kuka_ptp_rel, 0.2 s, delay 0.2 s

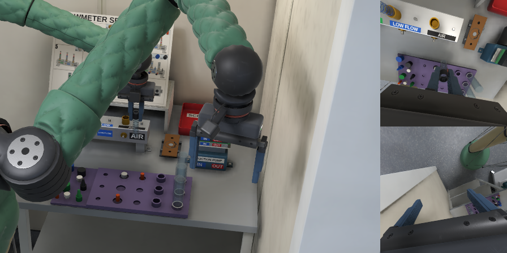R joints 121 14 53 130 49 91 26, 80 -649 565, 0 0 -100, 0 100 0, 110. L joints 103 2 -112 86 105 -70 90, 741 -233 195, 0 0 -100, 20 -98 0, 19. Torso joints 765. Base. Camera -871 -811 1272, 82 20 -54, 28 -96 7

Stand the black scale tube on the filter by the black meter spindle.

R: PTP_REL {A1 0.06, A2 0.07, A3 0.00, A4 -0.08, A5 -0.01, A6 0.01, A7 -0.01}
L: PTP_REL {A1 0.05, A2 1.29, A3 -0.37, A4 -2.64, A5 0.87, A6 -0.65, A7 -4.03}
L: GRIP(14.1)
